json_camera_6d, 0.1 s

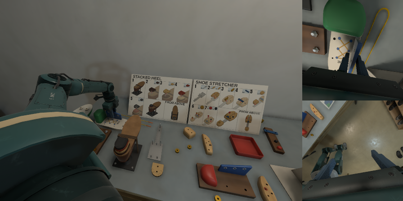R 455 258 -47, 0 83 56, 73 38 -56, 110. L -253 95 800, 0 82 57, 27 -55 79, 22. Base. Head 43 34. Camera 587, 0 -83 -56
{"right": {"position": [0.455, 0.258, -0.047], "rotation": [0.681, -0.413, 0.604, 0.732, 0.384, -0.562], "gripper": 0.110}, "left": {"position": [-0.253, 0.095, 0.800], "rotation": [-0.964, -0.151, 0.219, 0.266, -0.548, 0.793], "gripper": 0.022}, "base": [0.000, 0.000, 0.000], "head": [0.749, 0.600]}

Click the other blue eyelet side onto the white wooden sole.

{"right": {"position": [0.455, 0.258, -0.047], "rotation": [0.681, -0.413, 0.605, 0.732, 0.384, -0.562], "gripper": 0.110}, "left": {"position": [-0.253, 0.087, 0.794], "rotation": [-0.964, -0.153, 0.218, 0.266, -0.546, 0.794], "gripper": 0.022}, "base": [0.000, 0.000, 0.000], "head": [0.749, 0.600]}
